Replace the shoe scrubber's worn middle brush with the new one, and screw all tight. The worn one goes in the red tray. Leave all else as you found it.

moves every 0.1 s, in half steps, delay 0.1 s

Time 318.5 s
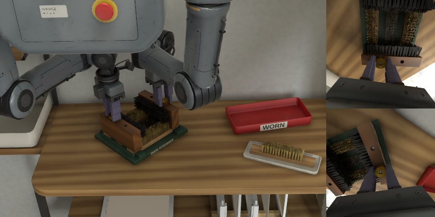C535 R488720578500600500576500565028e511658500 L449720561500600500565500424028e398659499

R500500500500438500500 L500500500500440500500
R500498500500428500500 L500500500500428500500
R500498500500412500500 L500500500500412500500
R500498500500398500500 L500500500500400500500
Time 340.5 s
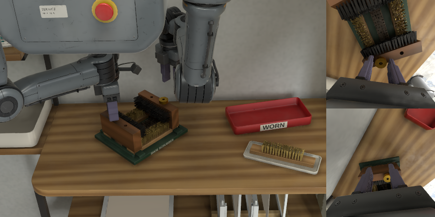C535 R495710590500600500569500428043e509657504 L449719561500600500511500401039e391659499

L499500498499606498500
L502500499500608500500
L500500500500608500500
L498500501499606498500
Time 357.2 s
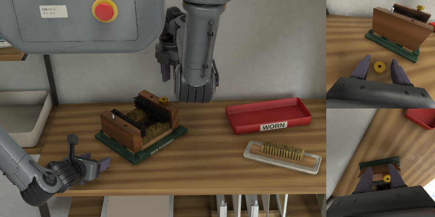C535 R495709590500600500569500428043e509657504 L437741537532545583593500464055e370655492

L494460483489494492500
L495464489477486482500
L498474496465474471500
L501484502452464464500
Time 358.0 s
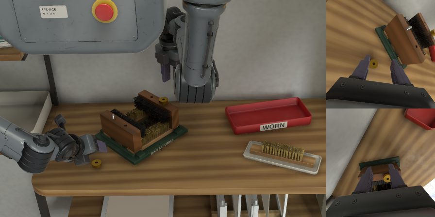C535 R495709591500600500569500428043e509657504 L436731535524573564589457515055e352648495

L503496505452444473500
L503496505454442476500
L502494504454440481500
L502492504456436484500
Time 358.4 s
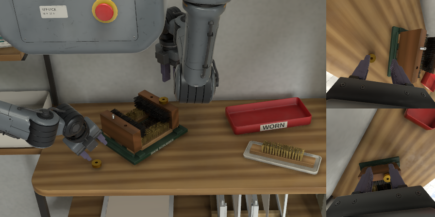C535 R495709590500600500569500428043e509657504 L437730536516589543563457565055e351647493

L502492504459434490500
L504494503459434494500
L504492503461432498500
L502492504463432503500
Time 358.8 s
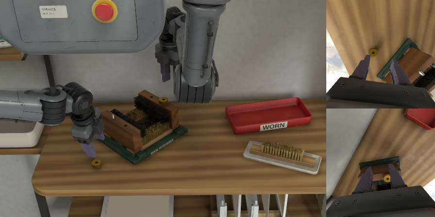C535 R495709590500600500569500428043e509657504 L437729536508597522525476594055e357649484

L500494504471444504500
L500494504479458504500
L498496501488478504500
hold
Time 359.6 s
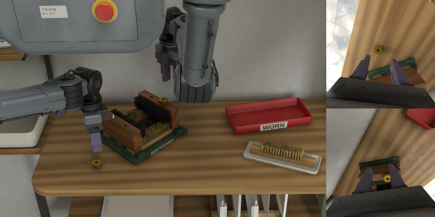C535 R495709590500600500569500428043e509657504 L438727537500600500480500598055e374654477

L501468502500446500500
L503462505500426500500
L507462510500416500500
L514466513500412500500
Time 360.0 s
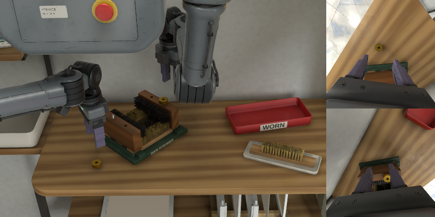C535 R495709590500600500569500428043e509657504 L438721538500600500447500585070e372654480

L520472521500412500500
L526482529500412500500e522512561
L533490537500412500500e536512562
L538496543500412500500e547512557
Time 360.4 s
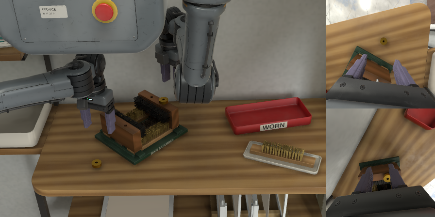C535 R495709590500600500569500428043e509657504 L442715542500600500406500534070e374656492

L542500546500412500500e556510552
L542502546500412500500e561508550
L542502546500414500500e558504540
L533502539500428500500e549502525
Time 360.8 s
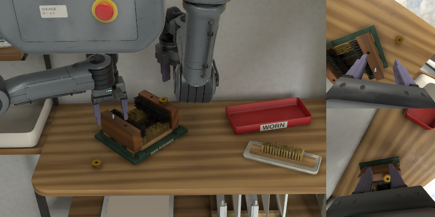C535 R495709590500600500569500428043e509657504 L452715553500600500409500460070e388658506

L525502528500446500500
L513500516500470500500
L505500504500490500500
hold
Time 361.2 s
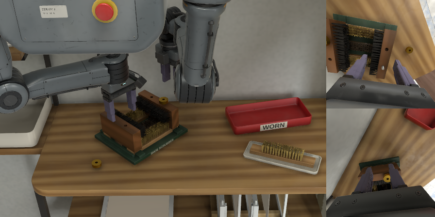C535 R495709590500600500569500428043e509657504 L456715558500600500427500432070e394658508

L499500498
L500502500
L500514500
L500528500
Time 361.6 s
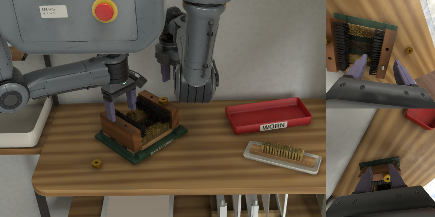C535 R495709590500600500569500428043e509657504 L456716558500600500427500431070e394658508

L500536500
L500538500502500499500
L500536500
L501530497
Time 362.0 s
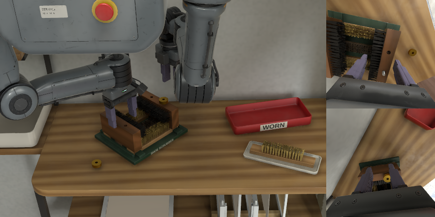C535 R495709591500600500569500428043e509657504 L456724558500600500427500431070e403658497

L499516498
hold
hold
L500500500
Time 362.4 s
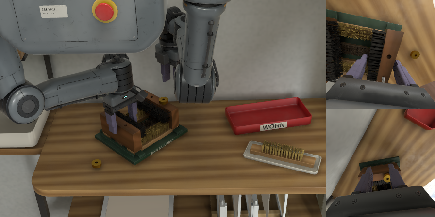C535 R495709590500600500569500428043e509657504 L456727558500600500427500431070e405658495

L500500500500500500460
L500500500500500500460
L500500500500500500460
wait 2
L500500500500500500460
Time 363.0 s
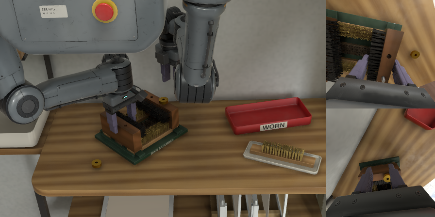C535 R495709590500600500569500428043e509657504 L456727558500600500427500431055e405658495

L500496500500500500490
L501472502500500500490
L502442504500500500490
L502426504
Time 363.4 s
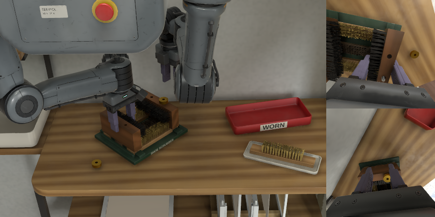C535 R495710590500600500569500428043e509657504 L456723558500600500427500431055e399659502

L499420503e427492585
L497418499e434484577
L490422494
L466450477e436488519
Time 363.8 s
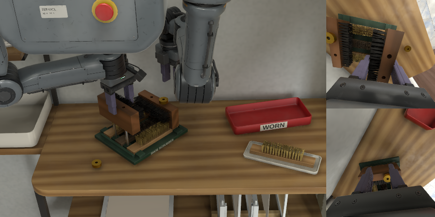C535 R495709590500600500569500428043e509657504 L456708558500600501427500431055e388657515

R496500497 L439478459e425492480
R477502482 L426494448
R460504471501500497500 L425498451
R450504463503500496500 L426498452
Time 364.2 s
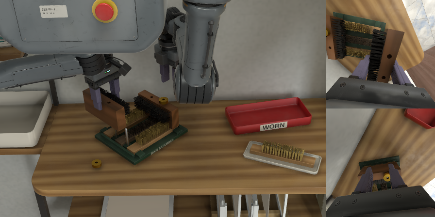C535 R493710589500600500569500428043e509657503 L445701551500600501427501431055e372654515

R445504458504500495500 L429498453
R441506456 L436500459
R442508458504500498500 L450500467
R447516462 L473498482
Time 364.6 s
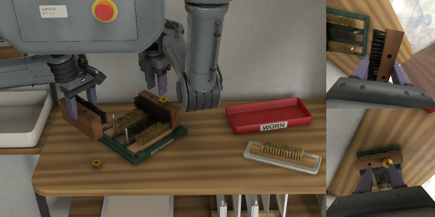C535 R480711579503600502569500428043e513658496 L428701540500600500427501431055e354649504

R455524465502500499500 L493500495
R469532475 L500500500
R480534483
R490522494498500501500
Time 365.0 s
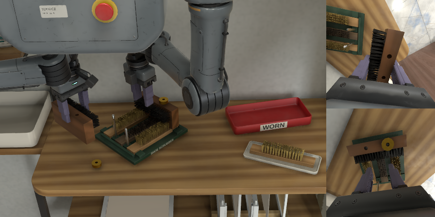C535 R471717572504600504569500428043e517658496 L426701538500600500427500431055e353648503

R497508499
hold
hold
R499524498498500501500
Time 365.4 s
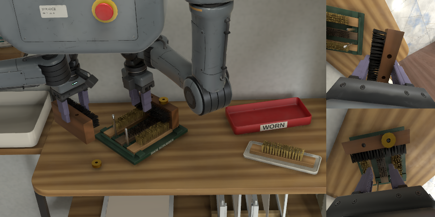C535 R471719572504600503569500428043e517658496 L426701538500600500427500431055e353648503

R497548499497500504500
R499560498496500505500
R499562498496500505500
R500554500
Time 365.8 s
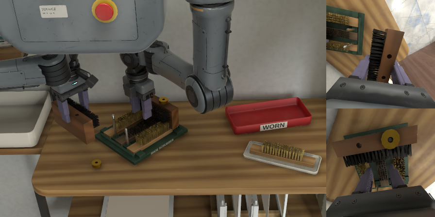C535 R470729571501600500569499428043e518658500 L426701538500600500427500431055e353648503

R500544500
R500538500501500502500
R500534500
R500520500
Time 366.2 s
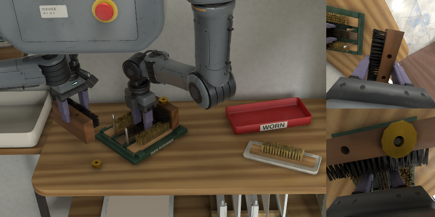C535 R470738571500600500569500428043e520658502 L426701538500600500427500431055e353648503

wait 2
R500500500500500500460
R500500500500500500460
R500500500500500500460
hold
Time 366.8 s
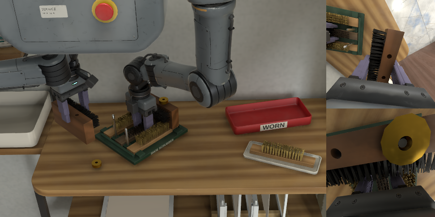C535 R470740571500600500569500428043e520657503 L426701538500600500427500431055e353648503

hold
R500500500500500500490
R500500500500500500490
R500498500496500502490
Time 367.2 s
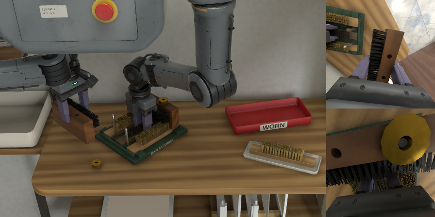C535 R470740571500600500569500428033e520657503 L426701538500600500427500431055e353648503

R500496500496500505500
R498496501494500505500
R497494499494500505500
R496496497496500505500
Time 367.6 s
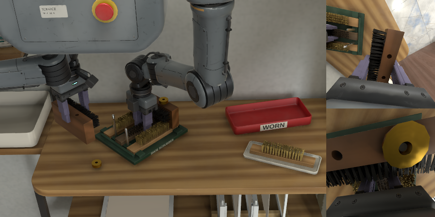C535 R470739571497600496569500428033e517658502 L426701538500600500427500431055e353648503

R492498493
R486500485498500501500
R478500480
R474498475
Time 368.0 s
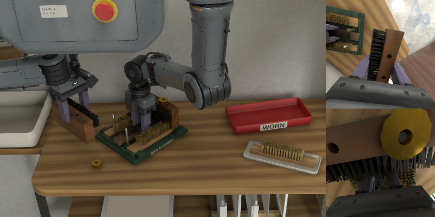C535 R468739569496600496569500428033e517658502 L426701538500600500427500431055e353648503

R473498473
R483498484
R494498496
hold
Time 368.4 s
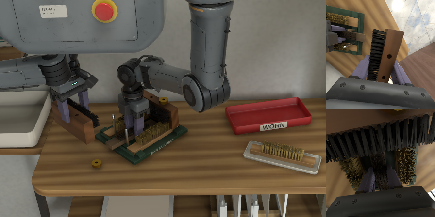C535 R463739565496600495569500428033e516658499 L426701538500600500427500431055e353648503

hold
R483490484
R470474473504500498500
R474446475506500495500
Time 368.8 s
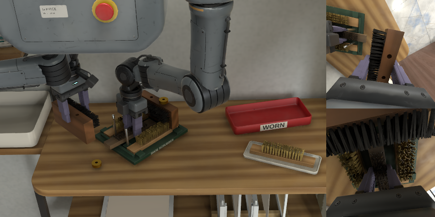C535 R460736562496600496569500427033e516658497 L426701538500600500427500431055e353648503

R490422489509500491500
R499408498510500488500
R507410501508502489500
R538430508505506493500
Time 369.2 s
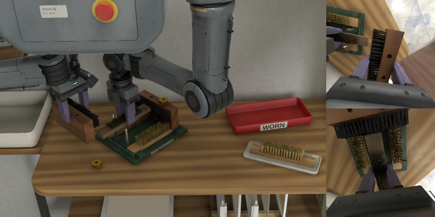C535 R459718561503600503568500427033e517659493 L426701538500600500427500431055e353648503

R570452514503510496500
R593478520502512499500
R599494521500514500500
R600500521500516500500
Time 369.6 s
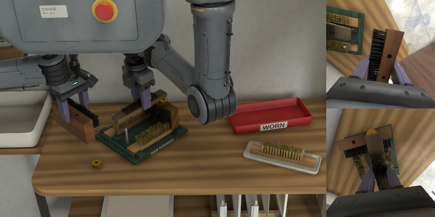C535 R478711565505600504562501421033e519659485 L426701538500600500427500431055e353648503

R600498521500516500500
R603498521499514503500
R603500521499514503500
R600500521500516500500
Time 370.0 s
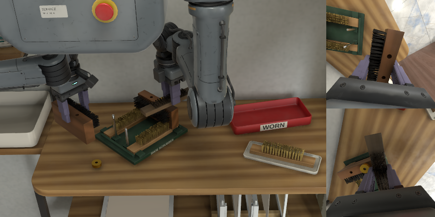C535 R500711569503600503552501415033e516658481 L426701538500600500427500431055e353648503

R601498522500516500500
R601498522500514500500
R600500521498514501500
R601498522498514501500
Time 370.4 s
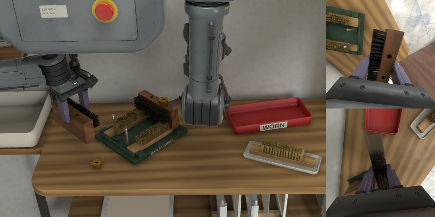C535 R520711573503600502544501410033e513658483 L426701538500600500427500431055e353648503

R601498522500514500500
R601498522500516500500
R603498521498516501500
R603498521498514501500
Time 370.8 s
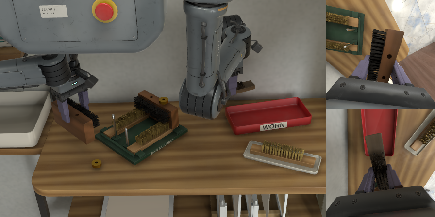C535 R542711578501600501533501406033e513659492 L426701538500600500427500431055e353648503

R603498521500514500500
R600500521500516500500
R598504520498516501500
R583522518498512501500
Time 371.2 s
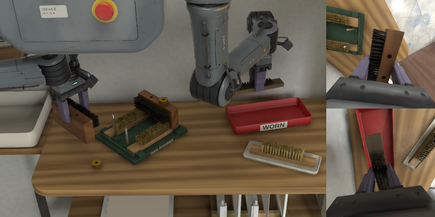C535 R567711583500600500520500402033e524657506 L426701538500600500427500431055e353648503

R564542515500508500500
R536552504
R513550500502502499500e519500493
R500532500
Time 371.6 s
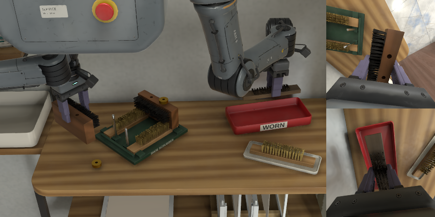C535 R576721584500600500516500401033e532655508 L426701538500600500427500431055e353648503

hold
R500500500
hold
R498504501
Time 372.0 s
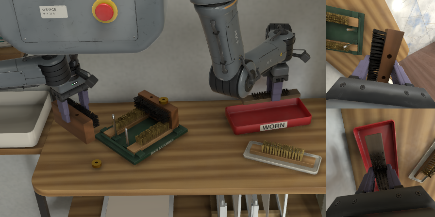C535 R576723584500600500516500401033e533655508 L426701538500600500427500431055e353648503

R496524502
R496544502500502500500
R497560499
R497566499500504500500
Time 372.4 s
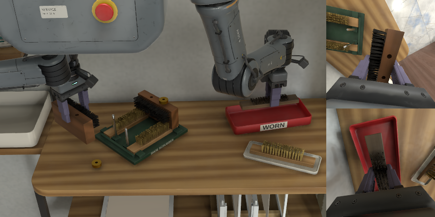C535 R576730585500600500516500401033e534655508 L426701538500600500427500431055e353648503

R496556500
R497540499
R498528501
R500520500
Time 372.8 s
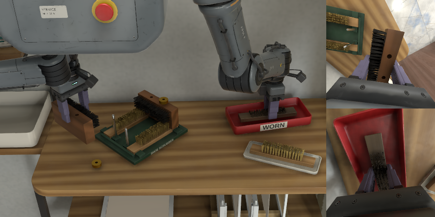C535 R575742584500600500514500401033e538654510 L426701538500600500427500431055e353648503

R501510502
R500504500
hold
hold
R500500500
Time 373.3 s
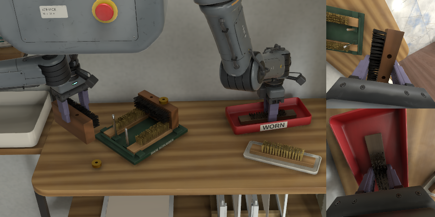C535 R575743585500600500514500401033e539653510 L426701538500600500427500431055e353648503

hold
hold
hold
R500500500500500500515
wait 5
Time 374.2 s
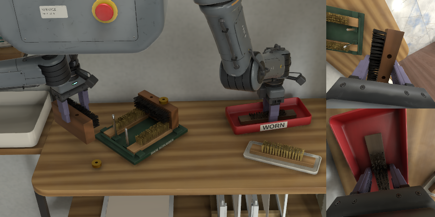C535 R575743585500600500514500401048e539653510 L426701538500600500427500431055e353648503

R500488500
R500462500
R501436497
R501420488500504500500
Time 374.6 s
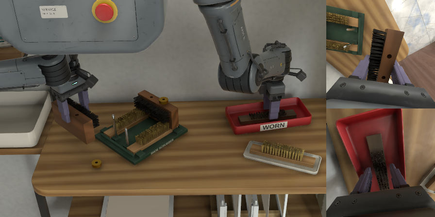C535 R575737585500600500514500401048e538654509 L426701538500600500427500431055e353648503

R503424467497510499500
R507450436496520497500
R512476409498528496500
R514492396498530496500
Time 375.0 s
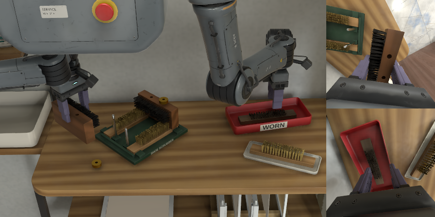C535 R576724575502600499503499400048e530657502 L426701538500600500427500431055e353648503

R515500393498532496500
R516502395499532494500
R514500396499530494500
R514500396498530496500
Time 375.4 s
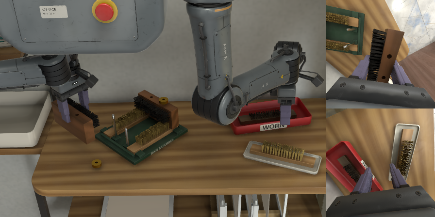C535 R580723549506600498477499403048e519659483 L426701538500600500427500431055e353648503

R514500405498530496500
R512500422500524496500
R508500444500516496500
R504500473499508498500
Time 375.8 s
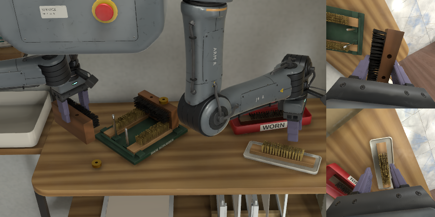C535 R583723531508600497460500408048e512657474 L426701538500600500427500431055e353648503

hold
hold
hold
R488520506502500504500
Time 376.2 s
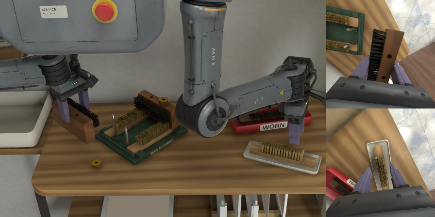C535 R583723531508600496459500409048e512657474 L426701538500600500427500431055e353648503

R475542513504500507500
R472554515504500507500
R480556513504502507500e499502512
R489554505504502507500
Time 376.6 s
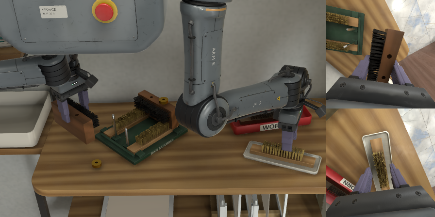C535 R578734533503600498458500409048e512658476 L426701538500600500427500431055e353648503

R495550503503500505500
R498540501
R500528500
R500514500
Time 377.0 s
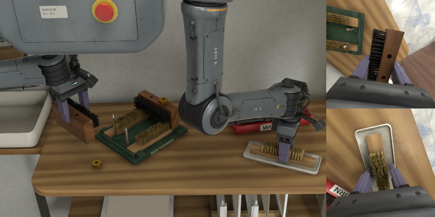C535 R577743533500600500458500409048e514658477 L426701538500600500427500431055e353648503

R500504500
hold
hold
R500500500500500500460
R500500500500500500460
R500500500500500500460
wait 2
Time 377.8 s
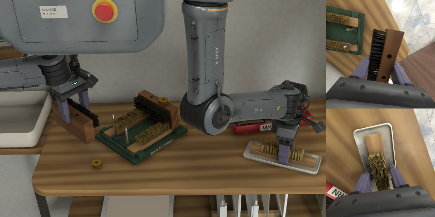C535 R577743533500600500458500409037e515658477 L426701538500600500427500431055e353648503

R500500500500500500463
hold
hold
R500484500499500498500
R502454499497500495500
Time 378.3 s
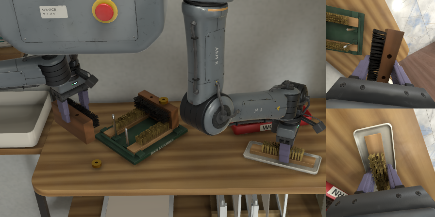C535 R577742533501600499458500409036e514658476 L426701538500600500427500431055e353648503

R494428501495498491500
R480414506495494491500
R456422511496486493500
R428438517498478496500
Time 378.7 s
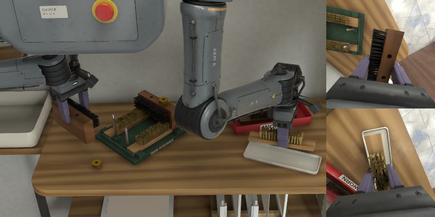C535 R573725535508600497463500407036e510656469 L426701538500600500427500431055e353648503

R404454520500474500500
R397462523499472503500
R396464524499470503500
R396464526501468502500 L501498502
